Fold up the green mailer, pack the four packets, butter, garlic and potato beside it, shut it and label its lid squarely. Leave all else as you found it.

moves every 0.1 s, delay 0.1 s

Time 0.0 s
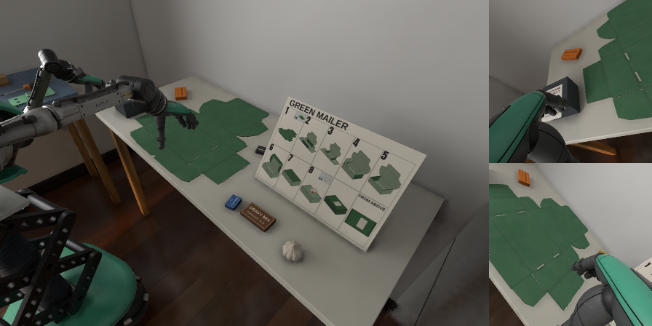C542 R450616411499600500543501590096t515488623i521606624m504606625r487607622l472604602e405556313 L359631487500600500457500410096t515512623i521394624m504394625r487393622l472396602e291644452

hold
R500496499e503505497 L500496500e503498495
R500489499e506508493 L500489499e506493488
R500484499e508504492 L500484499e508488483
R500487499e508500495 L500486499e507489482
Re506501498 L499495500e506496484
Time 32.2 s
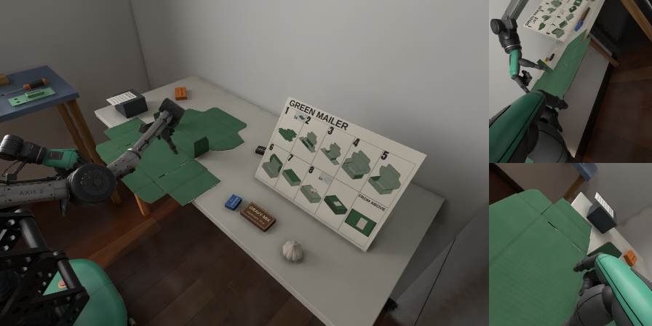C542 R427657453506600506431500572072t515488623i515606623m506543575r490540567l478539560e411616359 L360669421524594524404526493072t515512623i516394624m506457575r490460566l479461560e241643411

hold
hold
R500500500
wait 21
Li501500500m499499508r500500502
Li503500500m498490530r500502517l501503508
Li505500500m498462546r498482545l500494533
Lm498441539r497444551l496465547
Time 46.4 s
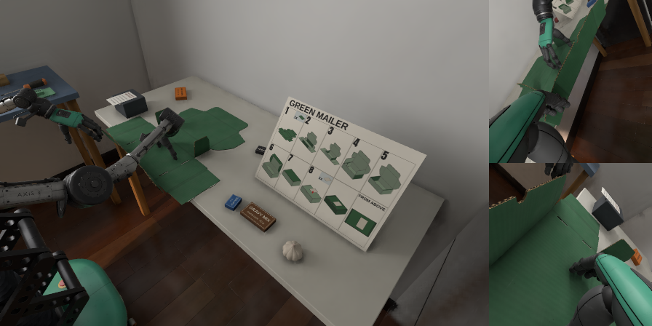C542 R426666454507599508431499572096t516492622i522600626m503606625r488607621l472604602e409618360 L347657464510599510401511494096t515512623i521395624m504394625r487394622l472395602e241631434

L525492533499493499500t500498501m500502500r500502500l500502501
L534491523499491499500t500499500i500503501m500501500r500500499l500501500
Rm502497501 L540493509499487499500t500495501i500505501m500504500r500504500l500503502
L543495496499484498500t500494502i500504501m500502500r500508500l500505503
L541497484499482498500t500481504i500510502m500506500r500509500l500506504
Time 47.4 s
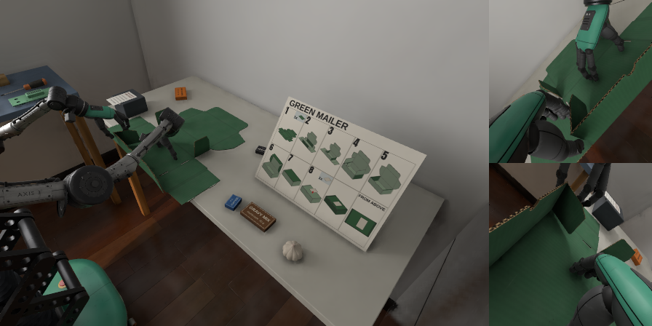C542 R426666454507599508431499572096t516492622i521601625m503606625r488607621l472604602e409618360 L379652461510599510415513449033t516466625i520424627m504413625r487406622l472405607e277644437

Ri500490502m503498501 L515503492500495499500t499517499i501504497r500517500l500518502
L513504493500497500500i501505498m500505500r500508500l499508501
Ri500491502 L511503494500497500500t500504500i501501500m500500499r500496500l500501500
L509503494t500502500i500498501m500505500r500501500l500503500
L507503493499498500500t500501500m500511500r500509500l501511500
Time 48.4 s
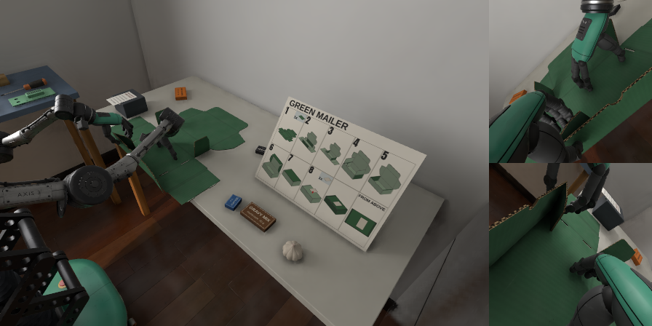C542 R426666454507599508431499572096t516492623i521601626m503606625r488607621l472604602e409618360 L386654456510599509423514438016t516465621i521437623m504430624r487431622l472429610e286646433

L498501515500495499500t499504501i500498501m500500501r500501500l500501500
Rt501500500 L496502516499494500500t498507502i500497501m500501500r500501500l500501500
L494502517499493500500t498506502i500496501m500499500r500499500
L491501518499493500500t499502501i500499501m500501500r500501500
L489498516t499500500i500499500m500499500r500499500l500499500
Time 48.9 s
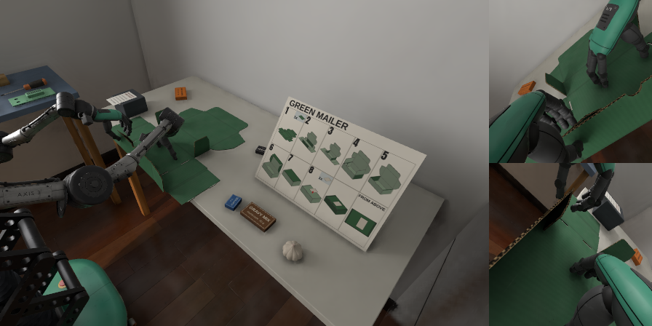C542 R426666454507599508431500572096t516492623i521601626m504606625r488607621l472604602e409618360 L383653464510599510430514430026t516473624i521434625m504430624r487432622l472430610e284646433

L488493513m500501500r500501500l501500500
Rm504499502 L487483509501504500500t499504499i500494500m500495500r500494500l500495500
Ri499491502 L487472506501508501500t500507500i500491501m500492501r500491500l500493500
L479474506504513500500m500494501l500492500
L466486508508518497500t500511501i500490500m500491500r500490500l500491500
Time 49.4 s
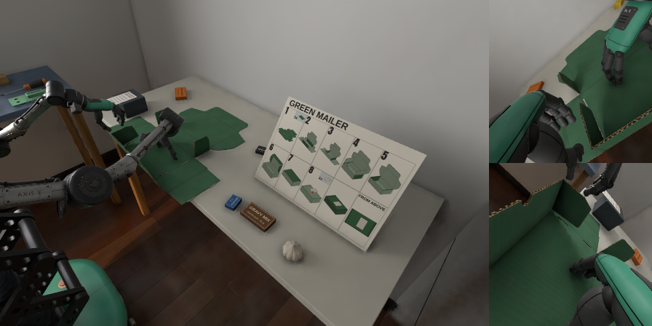C542 R426666454507599508431499572096t516492623i521600626m505606625r488607621l472604602e409618360 L374643468511599512424516437039t515479623i521426625m504424625r487424622l472423610e277643438

L457504507512519494500t500514501i500487500m500488500r500488500l500487499e422488494
Rm503499501 L456518504513517492500t500518501i500483500m500484500r500485500l500488499
L459528501514514492500t500519500i500483500m500483500r500484499l500488497
Rt500501500 L468540496514508489500t500518499i500483499m500482500r500484499l500488495
Rm503499501 L476552490513501485500t500514498i500487499m500487500r500486500l500489495
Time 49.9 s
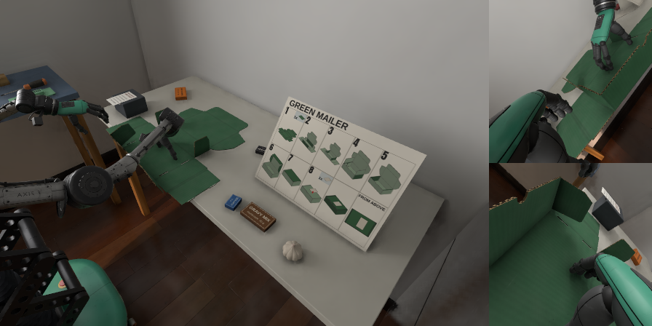C542 R426666454507599508431499572096t516492623i521600626m504606625r488607621l472604602e409618360 L353652469531590530415541466088t515504624i521401625m504401625r487401622l472404606e238636425

Ri499492501 L479561488513496482500l500492496
L481564489514494480500r500497500
Ri499492501 L488548491510495485500
Ri499492502m503499501 L496524494
Ri499491502
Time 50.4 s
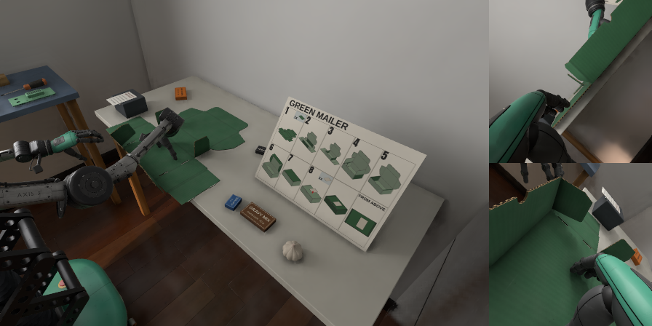C542 R426666454507599508431499572096t516492623i521601625m504607625r488607621l472604602e409618360 L346674464550571549432567472096t515512623i521394624m504394625r487393622l472396602e235641391

hold
hold
hold
hold
hold
Rt501501500
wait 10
Rt502501501m502498502
hold
Rm502498501
Ri500491502
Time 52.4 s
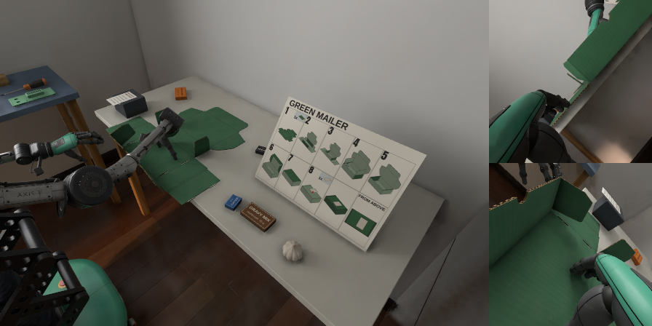C542 R426666454507599508431500572096t516492623i521600626m504606625r488607621l472604602e409618360 L346675464550572549432567471096t515512623i521394624m504394625r487393622l472396602e235642390

hold
hold
Rt502500500
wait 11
Rt503500500
Ri501491502
hold
hold
hold
hold
hold
hold
hold
hold
Rm502499501
hold
hold
hold
hold
hold
hold
L506521506502499496500
L512539510504498493500
L518538514504499494500
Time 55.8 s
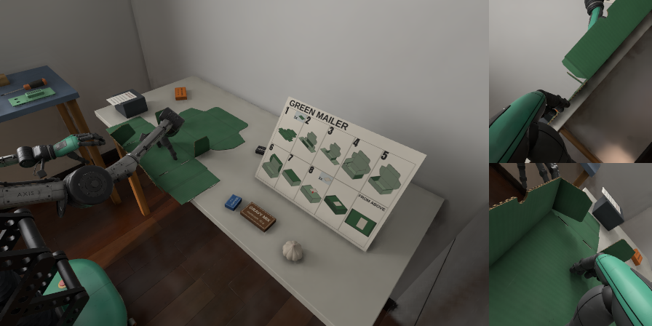C542 R426666454507599508431499572096t516492623i521600626m504606625r488607621l472604602e409618360 L348682466553568551436571472096t515512623i521394624m504394625r487393622l472396602e241645389

L521523518503499496500
L521509520
L518498519500500500500
Rm501499501 L510486513499501503500
L503476507499503505500
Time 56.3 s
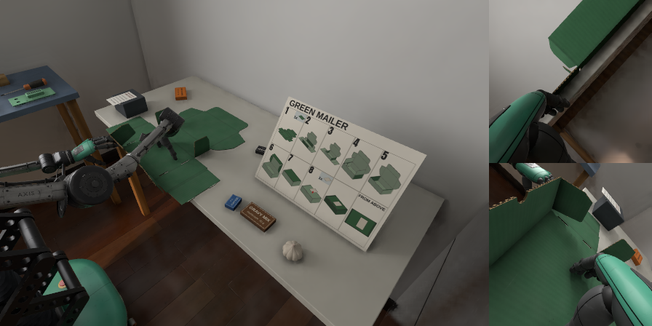C542 R426666454507599508431499572096t517492623i521600626m504606625r488607621l472604602e409618360 L356685475554565553437574474096t515512623i521394624m504394625r487393622l472396602e250650396

L501467503499505509500
L502461501498507513500
L506460498497508515500
L510462494496508514500m499496499
L515467488496507512500
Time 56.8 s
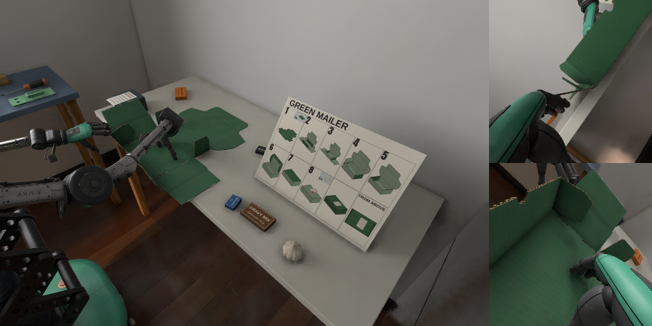C542 R426666454507599508431499572096t517492623i521600626m504606625r488607621l472604602e409618360 L357667473545577544421558480096t515512623i521394624m504396626r487393622l472396602e238640417

Rt502501500 L519473484496506510500
L519482484497505508500m500497499
Ri501492501 L513489486497504506500m500499500
L493494492496503506500m500501500e492487510
Ri501492502 L472497496494501507500i502497499
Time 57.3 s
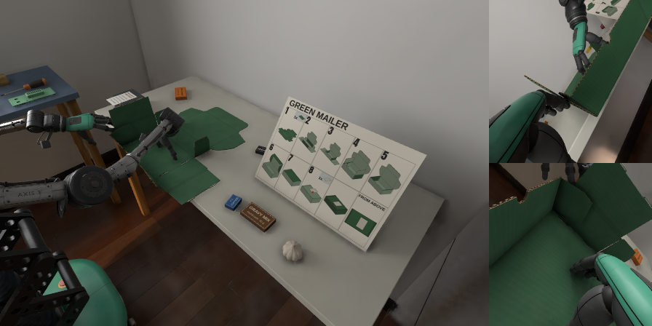C542 R426666454507599508431499572096t517492623i521601625m504607625r488607621l472604602e409618360 L362657465537586536412545484096t515512623i520396625m504392625r487393622l472396602e240635429

Ri501490502 L465497492492501508500
Ri501491502 L471497483491501509500
Rm501498502 L487503472494502507500
Ri501491502 L503509464497503505500i500501500
L515511464499504504500
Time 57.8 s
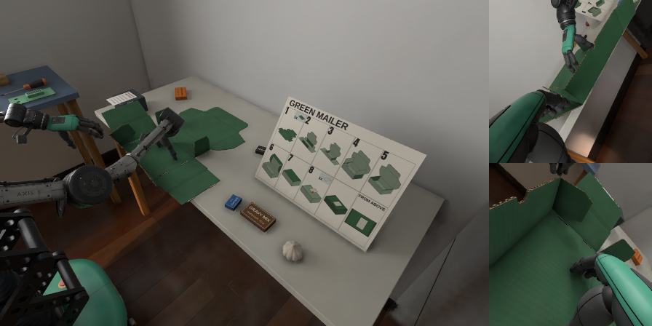C542 R426666454507599508431499572096t517492623i521600625m504607625r488607621l472604602e408618360 L350658453527593526407532482096t515512623i522394624m504393625r487393622l472396602e231626429

L523510468500504503500
Rm501498501 L531508476500504502500
L535504486499504502500
L531500497
L523497506
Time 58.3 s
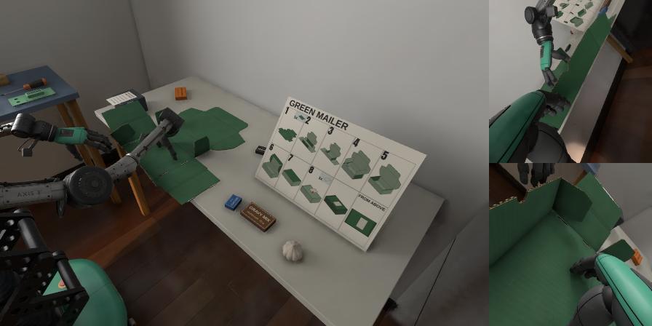C542 R426666454507599508431499572096t517491623i521600626m504607625r488607621l472604602e408618360 L365660442525594524405528488096t515512623i522395624m504393625r487393622l472396602e247639429

L518495512500501500500
L515495514
L510497510
hold
Lr499497499
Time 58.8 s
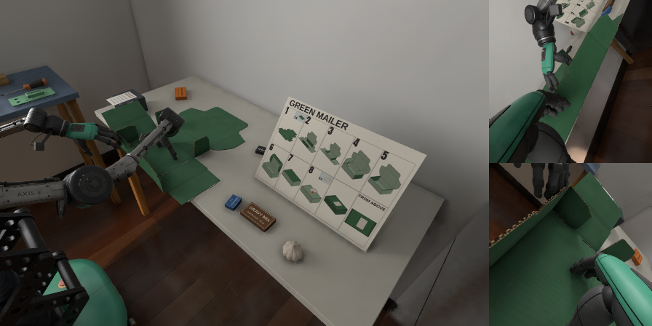C542 R426666454507599508431499572096t517492623i521601626m504607625r488607621l472604602e408618360 L370658446525594524405528489096t515512623i522395624m504393625r488396622l472396602e254641432

hold
Lr499496499
hold
Lr498495499
hold
Lr498495499
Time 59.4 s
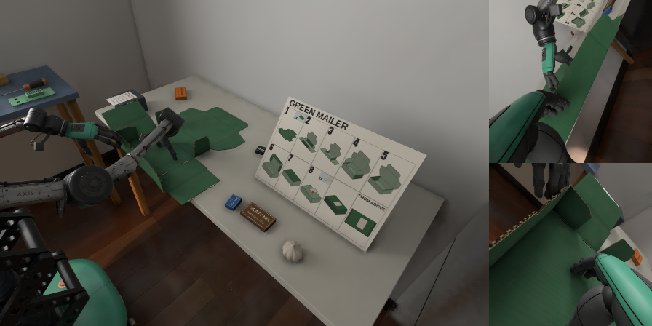C542 R426666454507599508431499572096t517492623i521601626m504607625r488607621l472604602e408618360 L370658446525594524405528489096t515512623i522395624m504393625r488394622l472396602e253641432

Rt501501500
hold
hold
Rt501501501 L500502500r499496498
L498502498
L497503497
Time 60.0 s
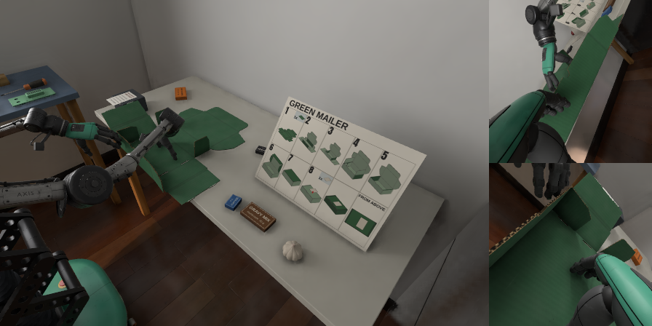C542 R426666454507599508431499572096t517491623i521600626m504606625r488607621l472604602e408618360 L370658445525594524405528489096t515512623i522395624m504393625r487392621l472396602e253641432

L498503498
Rt501501500 L498503498r500499500
L498503498r500500501
L498503498r500501501
Rm500497501 L498503498r500502501
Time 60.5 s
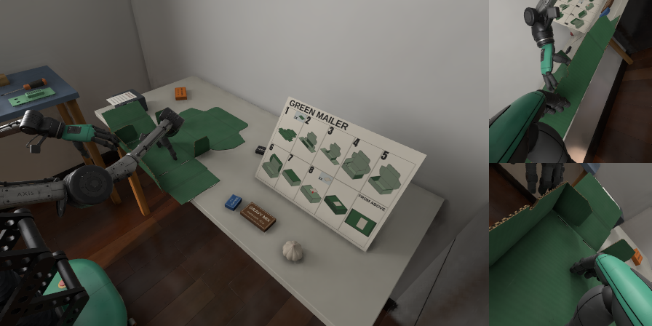C542 R426666454507599508431499572096t517492623i521600626m504607625r488607621l472604602e408618360 L368659443525594524405529489096t515512623i522395624m504393625r487390621l472396602e250640430

L498503499r501503500
L498504499r501502500
L496506496
Ri502491502 L493507493
L495506495
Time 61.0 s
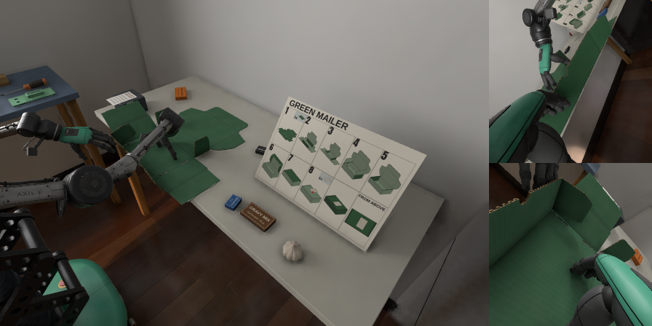C542 R426666454507599508431499572096t516492623i520600626m504606625r488607621l472604602e408618360 L365661441525594524405529489096t515512623i522395624m504393625r488393621l472395602e247640428

L499503499
hold
Rm501497502
hold
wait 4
Rt500501500
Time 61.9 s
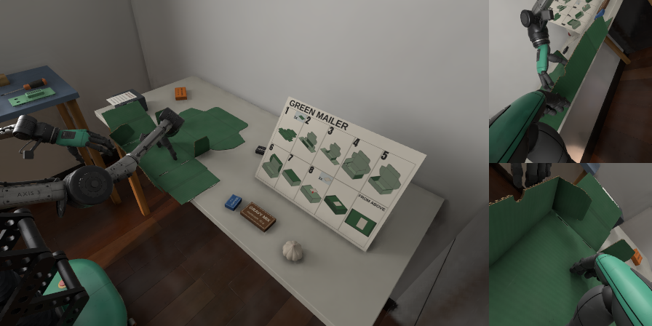C542 R426666454507599508431499572096t516491623i521600626m504607625r488607621l472604602e408618360 L364661440525594524405528489096t515512623i522395624m504393625r488393621l472396602e246640428

hold
hold
Rm500498501
hold
hold
hold
hold
Ri502491502
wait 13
Rm500497501
hold
hold
Rt500501501
hold
hold
Rt499501500
hold
hold
hold
hold
Ri503491502
hold
hold
hold
hold
hold
hold
R502500498496500498500 L495475517500507503500
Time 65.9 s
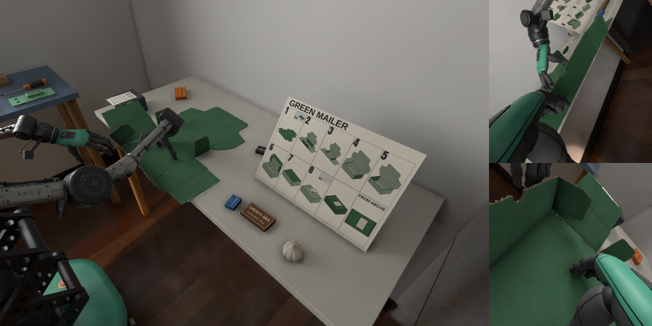C542 R426666454507599508431499572096t516492623i521600626m504606625r488607621l472604602e408618360 L364661440525594524405528489096t515512623i522395624m504393625r488393621l472396602e246640428

R503482500497501499500 L492451532501514506500
R505466503500502499500t499498500m501499500 L502444536501517507500
R505460502503501498500t499496500i499507499m500502500 L517454533500518508500e537481541
R509465499504500496500t500496500i498512497m500502499 L540467529499520509500e569504528
R514471498505500494500t500498500i498511497 L560480525497522509500e591506522
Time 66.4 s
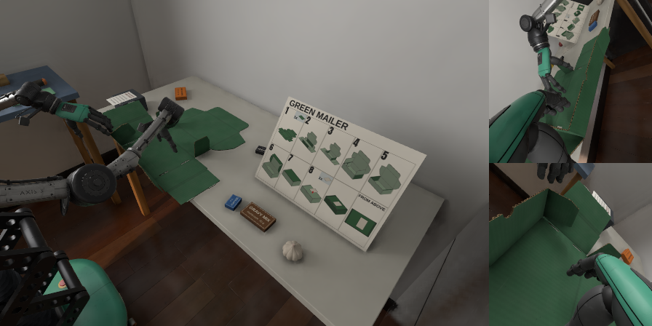C542 R428653455509599509432499574096t515489623i523597627m504605626r488607621l472604602e412615358 L367640455520596520403517515096t515512623i522395624m504393625r488393621l472396602e261628450

R520475499506500493500i499506498 L570488521497522509500e595493518
R526480499507500492500t500507502i499501500m500498500r500497500l500498501 L569494519498522509500e590480511
R538483500509499490500t500512501i500494500m500492500r500491500l500494503 L562501511498522508500
R550488499510498489500t500511501i500489500m500488500r500488500l500492504 L553510503499522506500
R553496498510498489500t500511500i500489500m500488500r500488500 L542523497500520504500
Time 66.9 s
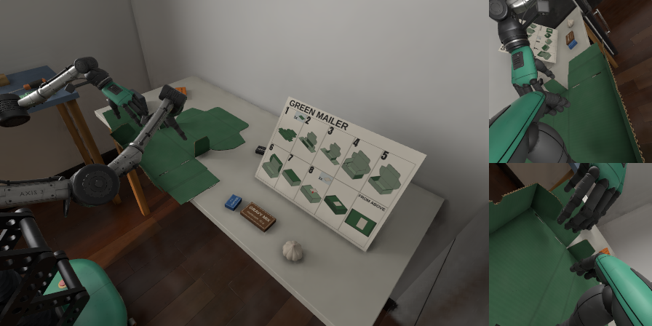C542 R444641455523595523432499573087t515497625i521598626m504600625r488601621l472600605e416610356 L400637463509599508415503553096t515512623i522395624m504393625r488393621l472396602e306619454

R548501499509498490500t500510500i500490500m500488500r500488500l501495502 L533533495500516502500
R531507499505499493500t500511500i500488500m500488500r500488500l501492503 L520546496500509501500
R513510500t500511500i500490500m500488500r500488500l500488502 L509552498
R502508500501500499500t500504500i500499500m500499500r500495500 L501537500
R499503500t501519497i500493499m500496499r500495500l500492500 L499515500
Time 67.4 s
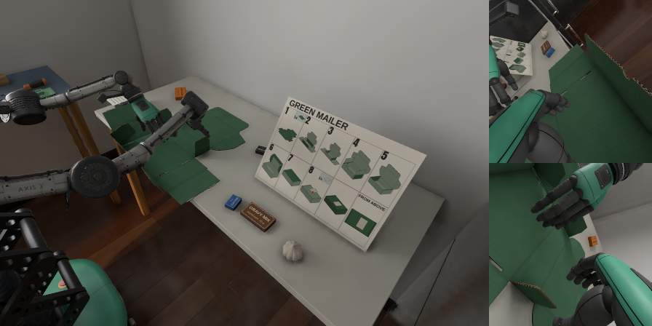C542 R461643455533589533430500571053t515513625i521581626m504581625r488581621l473585609e417607357 L413657461506600506428500569096t515512623i522395624m504393625r488393621l472396602e317619448

Rt500501500i500497500m500496500l500498500
Rt500503500i500496500m500497500l500498500 L499501500500500500500
Rt499494501i500501500m500498501
L500500500
hold
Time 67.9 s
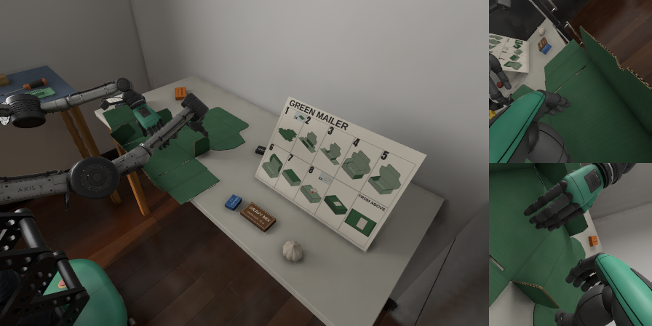C542 R461644455533588533430500571046t515517625i521578625m504578626r488578621l472580609e417607357 L413658461507600506428501569096t515512623i522395624m504393625r488393621l472396602e317619448

Rt500499500
L499499499
L498499499
L498499499
hold
hold
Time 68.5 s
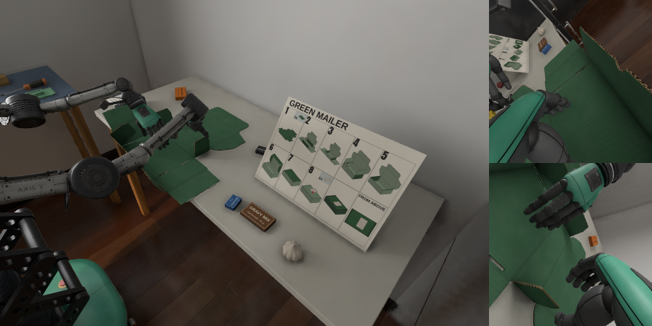C542 R461644455533588533430500571047t515516625i521578625m504578626r488578621l472580609e417607357 L412658460507600506428501569096t515512623i522395624m504393625r488393621l472396602e316619448

hold
hold
hold
hold
hold
hold
hold
hold
L500500500
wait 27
R502515499t500502500i500498500m500498500r500498500l500497500 L502515499501500501500
R503528498500501500500t500505500i500495500m500494500r500495500l500494500 L504529499502501501500
R503528498t500505500l500494500 L503532498502501502500
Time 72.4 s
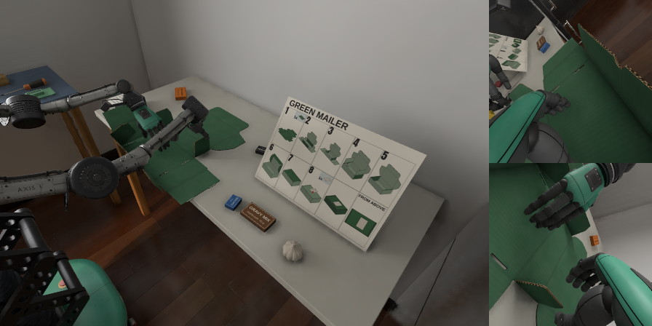C542 R461650455533588533430500572043t515518625i521576625m504575626r488576622l472577609e416609357 L413664460505600507428499569096t515512623i522395624m504393625r488393621l472396602e318620446

R502516500t500505500i500495500m500495500r500495500l500495500 L502523499503500503500
R500508500t500501500i500499500m500499500r500496500 L498521500
Rt501509498i500496499m500497499 Li499499500m500499502
Rt500502500i500498500m500499500r500499500 Lm501500503
Rt500506499i500497500m500497499r500496500l500495500 Lm501500504
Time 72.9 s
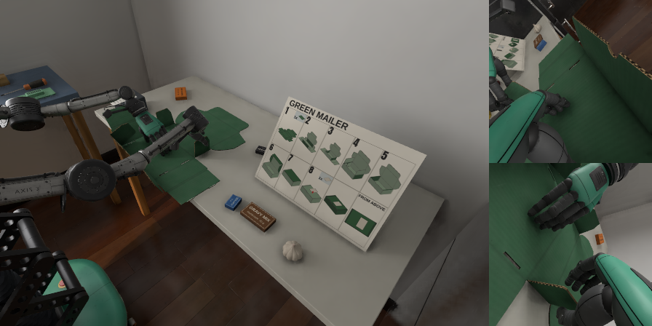C542 R461654454534588533430500572029t516526624i521570625m504570625r488570621l472572609e415610357 L414665460508599507428501569096t515513623i521394624m504394623r488393621l472396602e318621446

Rt501517495i500491498m500494498r500495500
Rt500503500i500497500m500495500
Rt500499502i500498501r500495500l500495500 Lm500499504
Rt499495502i500500501m500497501r500495500l500495500 Lt500499500i501500500
Rt500501501i500497500m500496500r500495500l501495500
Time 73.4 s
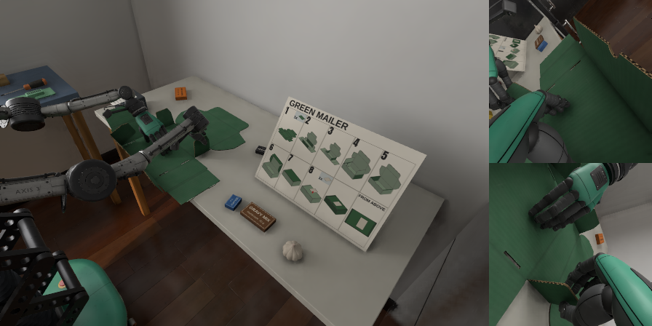C542 R461653454534588533430500572019t515530624i521565625m504564625r488563622l472564609e415610357 L414665460509599507428502569096t515513623i521394624m504394625r488393621l472396602e318621446

Rt500504500i500496500m500495500r500495500l501495500
Ri500496500m500495500r500495500l500495500 Lt500499500m500498503
R503503502t500504500i500496500m500495500r500495500l500495500 Lt500498500
Rt500504500i500496500m500495500r500495500l500495500 Lt500497500
Rt500504500i500496500m500495500r500495500l500495500 Lt500497501m499498502
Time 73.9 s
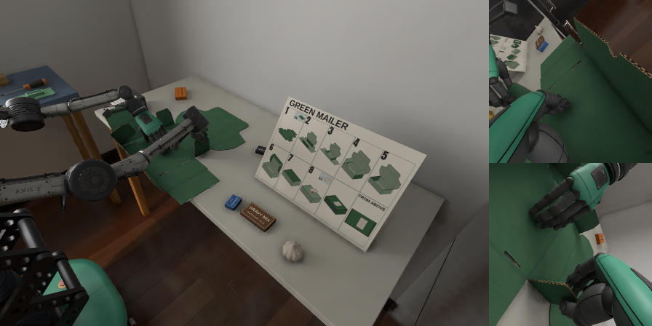C542 R461654454534588533430500572007t515536624i521559625m504556625r488555622l472557609e415610358 L414665460510599507428502569096t515511622i522394624m505394626r488393621l472396602e318621446

Rt500504500i500496500m500495500r500496500l500496500 Lt500496501
Rt500504500i500495500m500496500
Rt499500500i500495500m499500500 Lm499498501
Ri500495500
Rt501514496i499495498m500496498r500496500l500497500
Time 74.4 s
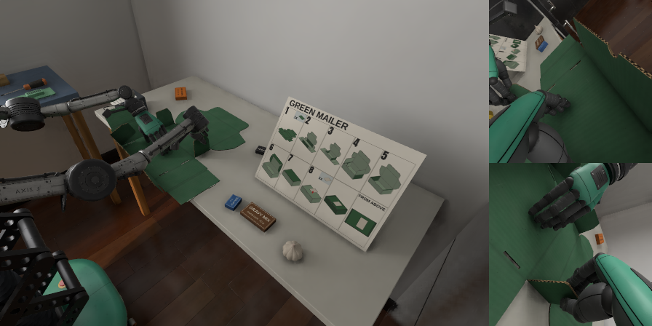C542 R461653454534588533430500572002t515537625i521553626m504553626r488551622l472553609e415610357 L414665460509599507428502569096t515510623i522394624m504394625r488393621l472396602e318621446

Rt504530487i499488494m501491496
Rt506542476i498480489m501487494
Rt506541475i498479489m501487493r501492496
Ri498478488m502486492l500499500
hold
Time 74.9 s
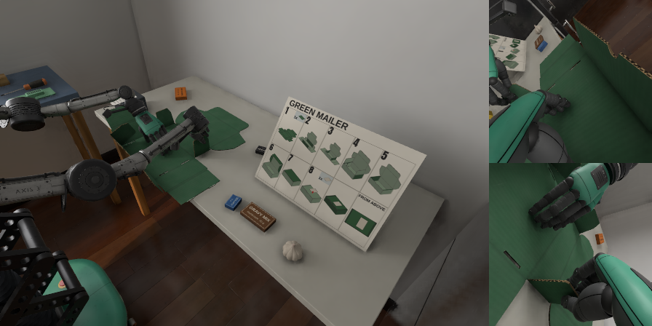C542 R461654454534588533430500572000t515541624i522553625m502552625r487547621l472550609e415610358 L414665460509599507428502569096t515510623i522394624m504394625r488393621l472396602e318621446

Rr502496498 Lt501498501
Rm503486492r501497499
hold
Rr501496498 Lt501498500
hold
Rm497485492r501498499 Lm499498502
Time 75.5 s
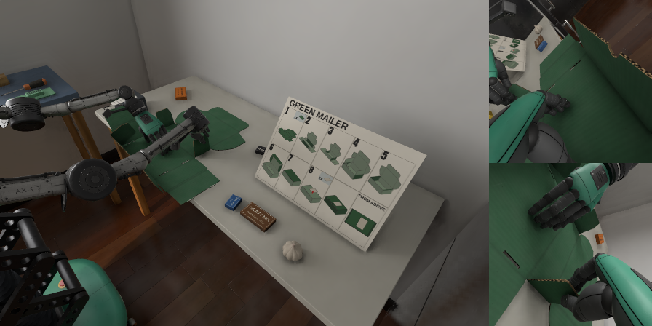C542 R461653454534588533430500572000t516541624i521553625m508553625r488546621l472549609e415610358 L414665460509599507428502570096t515510623i522394624m504394625r488393621l472396602e318621446

Lt501498501
Lt501497501
hold
Lt501498501
Lt501498500
R499499498
R495496494
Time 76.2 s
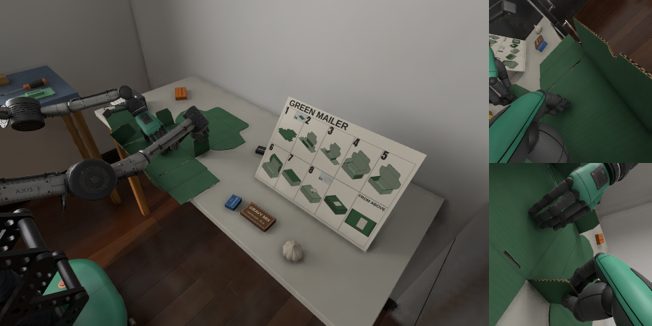C542 R461653454534588533430500572000t516541624i521553625m505553626r488546621l472549609e415611356 L414665460509599507428501570096t515510623i522394624m504394625r488393621l472396602e318621446

R491494490
R489494489e506514477 L499521499m498498502
R488496487
R487497487499500501500
R486499488 Li499500500
